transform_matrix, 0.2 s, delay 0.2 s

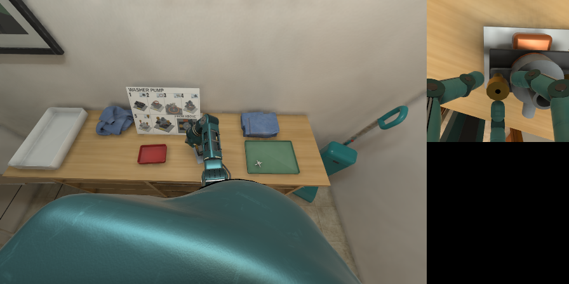R 440 281 103, 0 0 -100, 28 -96 0, 39, tips 0 -28 152, 24 14 153, -24 14 153. Base. Camera 90 27 885, 46 21 -87, 41 -91 0
matrix: 0.959 0.284 -0.004 0.440 0.284 -0.959 -0.003 0.281 -0.005 0.002 -1.000 0.103; gripper: 0.039; thumb: 0.000 -0.028 0.152; index: 0.024 0.014 0.153; middle: -0.024 0.014 0.153
base: 0.000 0.000 0.000

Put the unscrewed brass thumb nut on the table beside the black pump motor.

matrix: 0.933 0.359 0.002 0.440 0.359 -0.933 0.000 0.282 0.002 0.001 -1.000 0.103; gripper: 0.022; thumb: 0.000 -0.021 0.152; index: 0.018 0.010 0.153; middle: -0.018 0.011 0.153
